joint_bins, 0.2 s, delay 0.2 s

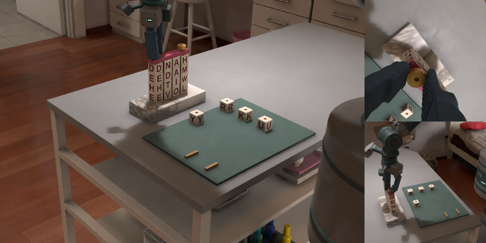R joints -10 56 69 -12 50 154, 731 81 183, 13 -13 -98, 68 -71 19, 24. Torso joints 220. Base. Camera -387 827 679, 70 -53 -47, -59 -81 2

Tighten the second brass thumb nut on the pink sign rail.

127 129 126 127 131 132 111 128 128 128 128
